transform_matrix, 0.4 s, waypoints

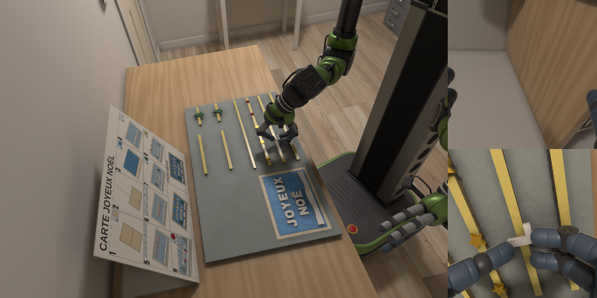R 463 -67 30, 3 -1 -100, -89 46 -3, 13, tips 0 -15 129, 12 16 131, -12 13 130. L 492 370 144, 94 -5 -34, -34 2 -94, 126, tips 0 75 145, 12 -74 147, -12 -74 147. Base. Camera 869 469 776, -25 -61 -76, -88 47 -9
right matrix: -0.462 -0.886 0.025 0.463 -0.887 0.462 -0.012 -0.067 -0.001 -0.028 -1.000 0.030; gripper: 0.013; thumb: 0.000 -0.015 0.129; index: 0.012 0.016 0.131; middle: -0.012 0.013 0.130
left matrix: -0.051 -0.343 0.938 0.492 -0.999 0.016 -0.049 0.370 0.002 -0.939 -0.343 0.144; gripper: 0.126; thumb: 0.000 0.075 0.145; index: 0.012 -0.074 0.147; middle: -0.012 -0.074 0.147
base: 0.000 0.000 0.000

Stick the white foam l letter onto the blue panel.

right matrix: -0.462 -0.887 0.025 0.506 -0.887 0.462 -0.013 0.064 0.000 -0.028 -1.000 0.045; gripper: 0.000; thumb: 0.000 -0.013 0.128; index: 0.012 0.012 0.129
left matrix: -0.051 -0.343 0.938 0.492 -0.999 0.015 -0.049 0.371 0.002 -0.939 -0.343 0.144
